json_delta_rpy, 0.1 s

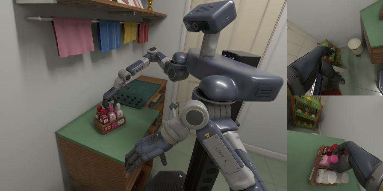R 501 -216 164, 0 0 -100, 88 47 -1, 24, tips 14 27 124, 25 65 126, 7 65 125, -10 41 57, -22 42 51. L 293 294 263, 0 0 -100, -100 0 0, 96, tips 15 12 123, 21 -106 124, 4 -106 125, -13 -107 122, -28 -104 102. Base. Camera 335 617 678, -5 -89 -45, -100 4 4

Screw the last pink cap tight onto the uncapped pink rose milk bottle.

{"right": {"position": {"x": -0.1, "y": 0.4, "z": -0.1}, "rotation": {"roll": -0.1, "pitch": 0.0, "yaw": -7.2}, "grip": 0.09, "thumb": {"thumb_x": 1.1, "thumb_y": 2.1, "thumb_z": -1.0}, "middle": {"middle_x": 0.0, "middle_y": -1.7, "middle_z": -1.0}}}
